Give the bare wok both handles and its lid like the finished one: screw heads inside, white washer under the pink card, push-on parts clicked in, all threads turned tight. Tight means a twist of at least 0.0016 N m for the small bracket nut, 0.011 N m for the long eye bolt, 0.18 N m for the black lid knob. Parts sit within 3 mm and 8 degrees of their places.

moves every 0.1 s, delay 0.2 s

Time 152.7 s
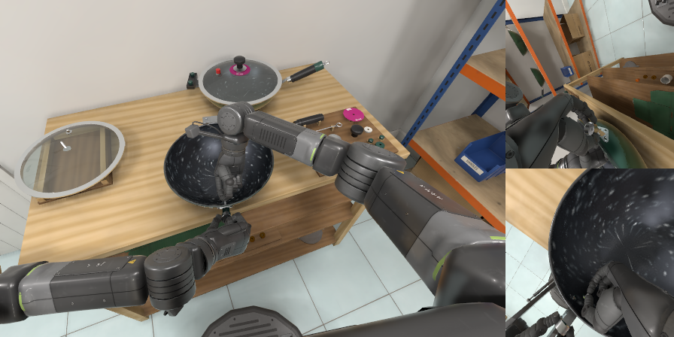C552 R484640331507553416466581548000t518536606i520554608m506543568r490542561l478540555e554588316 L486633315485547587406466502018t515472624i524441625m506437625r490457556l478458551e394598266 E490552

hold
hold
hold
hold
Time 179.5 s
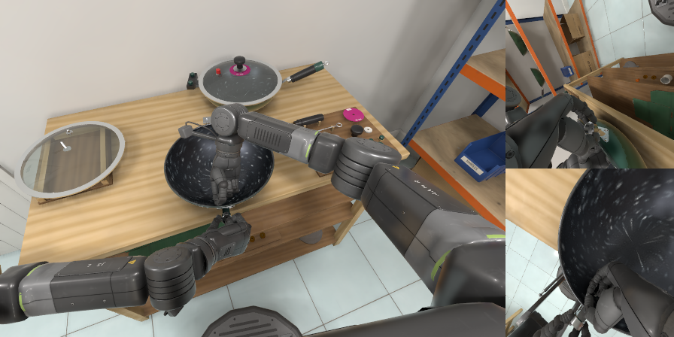C552 R481638326506546411472586542000t517536606i519554608m507543569r490541561l479540555e551586317 L486633314485547587406466502018t516472624i524440625m505437625r490457556l478458551e395598265 E490552

hold
hold
R500499499
hold
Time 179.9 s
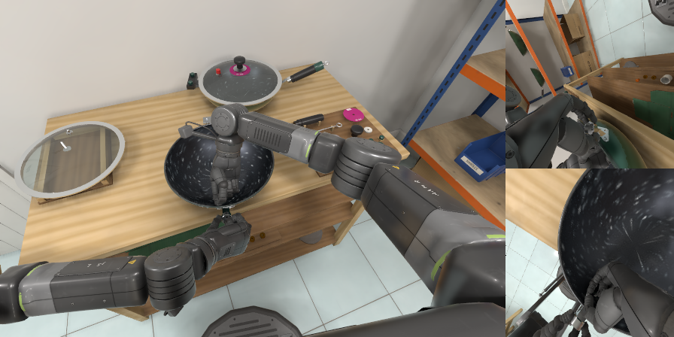C552 R481638326506546411472586542000t517536606i519553608m507543569r490541561l479540555e551586317 L486633315485547587406466502018t515472624i525441625m505437625r490457556l478458551e395598265 E490552

hold
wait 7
R500500498
hold
hold
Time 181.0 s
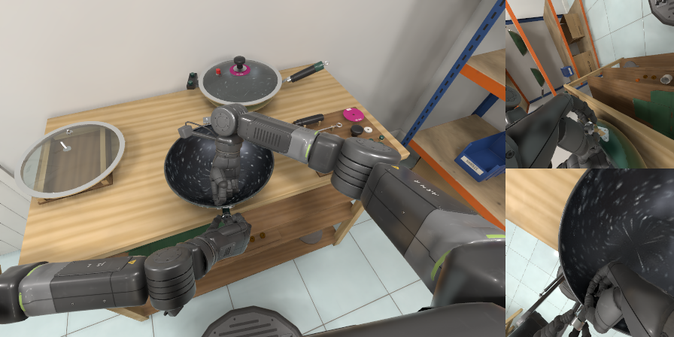C552 R480638326506546411472586542000t517536606i519553608m507543569r490541561l479540555e551586317 L486633315485547587406466502018t515472624i525441625m505437625r490457556l478458551e395598265 E490552

hold
R501499499
hold
hold
hold
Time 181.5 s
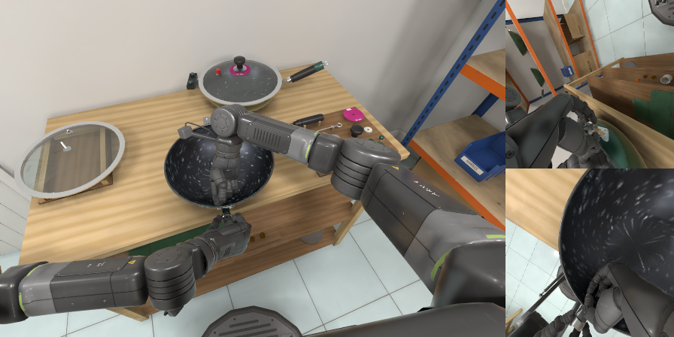C552 R480638326506546411472586542000t517536606i519553608m507543569r490541561l479540555e551586317 L486633315485547587406466502018t515472624i525441625m505437625r490457556l478458551e395598265 E490552

hold
hold
R501499499
R501500498
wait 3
Rt500501500i500499499
